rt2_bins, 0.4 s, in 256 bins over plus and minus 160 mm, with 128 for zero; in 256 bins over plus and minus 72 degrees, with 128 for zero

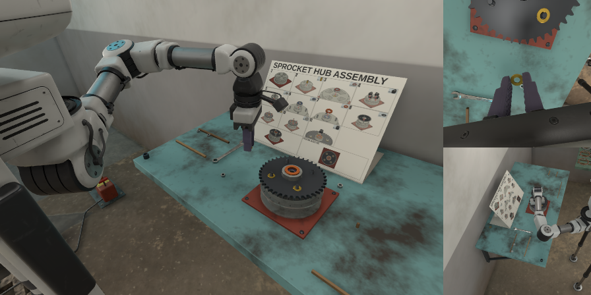R 587 -214 138, 0 1 -100, -99 -14 0, 17. Base. Camera 75 -438 500, 71 44 -55, 47 -88 -9

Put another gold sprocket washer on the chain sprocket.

0 143 64 125 128 127 152 254 128 128 128
